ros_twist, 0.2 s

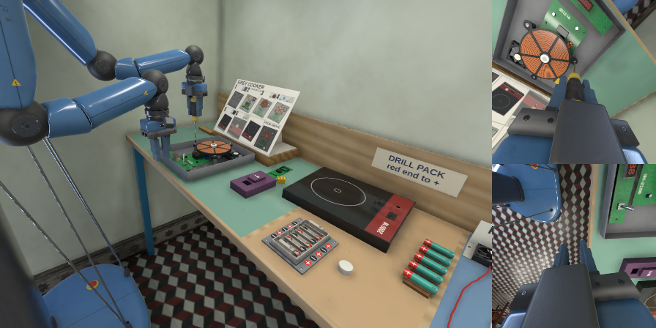R 349 -138 971, 0 0 -100, 99 15 0, 24. L 588 61 1043, 0 0 -100, -47 88 0, 30. Base. Camera 80 -840 1295, 61 67 -43, 76 -65 7

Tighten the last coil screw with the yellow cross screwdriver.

right_twist: {linear: {x: 0.000, y: 0.000, z: 0.000}, angular: {x: 0.00, y: 0.00, z: 0.00}}
right_gripper: {position: 0.024}
left_twist: {linear: {x: 0.004, y: 0.004, z: 0.019}, angular: {x: 0.00, y: 0.01, z: 1.03}}
left_gripper: {position: 0.000}
cmd_vel: {linear: {x: 0.000, y: 0.000}, angular: {z: 0.00}}
